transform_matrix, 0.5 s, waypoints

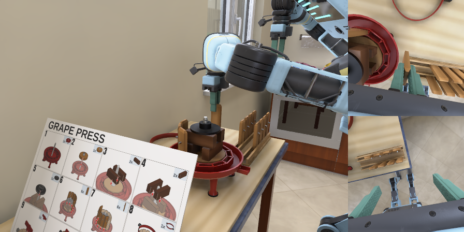R 412 -130 1175, 0 0 -100, 0 -100 0, 110. L 534 195 1005, -1 0 -100, -4 -100 0, 11. Base. Camera 149 1008 1264, 55 -78 -31, -82 -57 -1
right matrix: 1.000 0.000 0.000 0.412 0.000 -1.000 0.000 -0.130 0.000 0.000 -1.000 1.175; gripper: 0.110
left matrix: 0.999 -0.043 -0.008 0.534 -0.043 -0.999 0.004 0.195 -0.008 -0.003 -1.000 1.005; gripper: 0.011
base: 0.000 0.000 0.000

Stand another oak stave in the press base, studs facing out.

left matrix: 0.688 0.725 0.000 0.565 0.725 -0.688 0.002 0.278 0.001 -0.001 -1.000 1.007; gripper: 0.000
